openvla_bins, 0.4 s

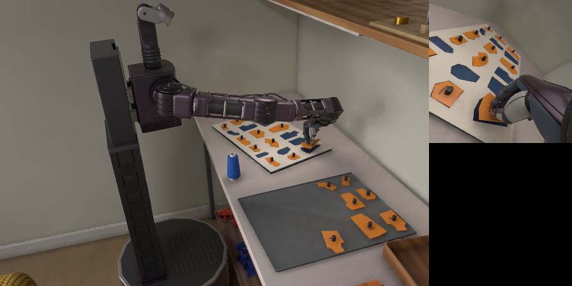R 375 -9 1448, 8 86 50, -39 -43 81, 3, tips 12 31 105, 20 47 106, 5 48 105, -8 35 48, -18 35 44. Base. Camera 782, -8 -87 -49

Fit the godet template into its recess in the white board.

129 130 130 128 126 128 0 128 128 128 128 128 128 128 128 128 128 128 128 128 128 128 128 128 128
